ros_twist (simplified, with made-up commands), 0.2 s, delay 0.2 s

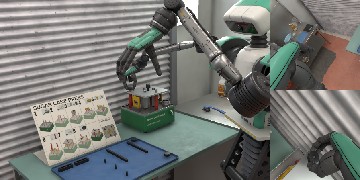R 386 -721 233, 0 1 -100, 75 -66 -1, 24, tips 15 27 124, 24 66 125, 6 66 125, -10 43 56, -22 42 51. L 505 208 526, 0 0 -100, -100 0 0, 96, tips 15 12 123, 21 -106 124, 4 -106 125, -13 -107 122, -28 -104 102. Base. Camera 689 1153 739, -17 -95 -26, -98 18 -4

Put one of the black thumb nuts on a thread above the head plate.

right_twist: {linear: {x: 0.001, y: -0.006, z: 0.002}, angular: {x: -0.02, y: -0.01, z: -1.96}}
right_gripper: {position: 0.009}
right_thumb: {thumb_x: 0.000, thumb_y: 0.000, thumb_z: 0.000}
right_index: {index_x: 0.000, index_y: 0.000, index_z: 0.000}
right_middle: {middle_x: 0.000, middle_y: 0.000, middle_z: 0.000}
right_ring: {ring_x: 0.000, ring_y: 0.000, ring_z: 0.000}
right_little: {little_x: 0.000, little_y: 0.000, little_z: 0.000}
left_twist: {linear: {x: 0.000, y: 0.000, z: 0.000}, angular: {x: 0.00, y: 0.00, z: 0.00}}
left_gripper: {position: 0.096}
left_thumb: {thumb_x: 0.000, thumb_y: 0.000, thumb_z: 0.000}
left_index: {index_x: 0.000, index_y: 0.000, index_z: 0.000}
left_middle: {middle_x: 0.000, middle_y: 0.000, middle_z: 0.000}
left_ring: {ring_x: 0.000, ring_y: 0.000, ring_z: 0.000}
left_little: {little_x: 0.000, little_y: 0.000, little_z: 0.000}
cmd_vel: {linear: {x: 0.000, y: 0.000}, angular: {z: 0.00}}
